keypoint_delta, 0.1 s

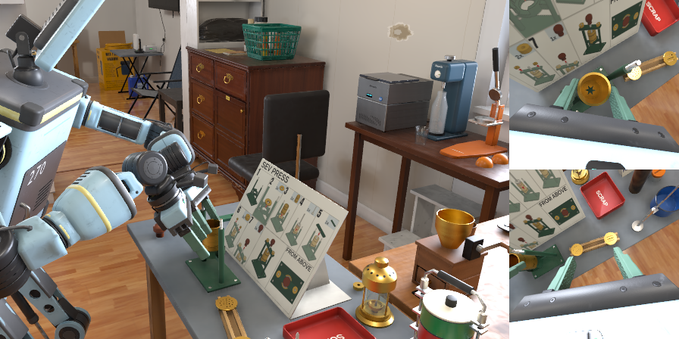R -102 522 919, 52 85 8, 17 -1 -99, 70. L -104 610 1183, 51 85 -14, -28 1 -96, 56. Base. Camera 765, 1 35 94, 100 -2 0

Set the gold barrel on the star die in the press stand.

R500500500 L499495500503500510497500491 B500500500
